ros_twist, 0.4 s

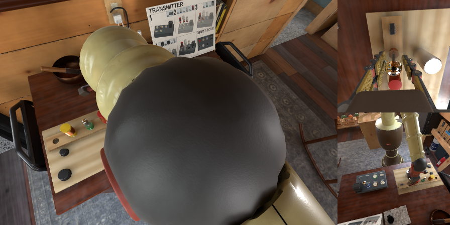R 727 282 96, -1 -1 -100, -96 -29 1, 44. Camera 381 184 707, 42 -17 -89, -19 -98 10

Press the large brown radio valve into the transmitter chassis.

twist: {linear: {x: 0.003, y: -0.027, z: 0.138}, angular: {x: 0.00, y: -0.01, z: 0.00}}
gripper: {position: 0.036}
